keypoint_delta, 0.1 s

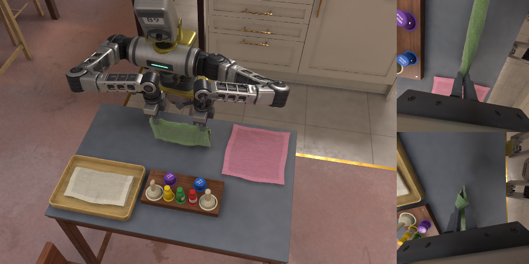R -203 1154 1010, -1 100 0, 22 0 97, 10. L -15 1152 966, 0 100 1, 23 0 97, 5. Base. Camera 1300, -2 77 63, 100 3 0

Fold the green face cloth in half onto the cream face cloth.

R497482499501500503499500495 L496482498500500495502500504 B500500500
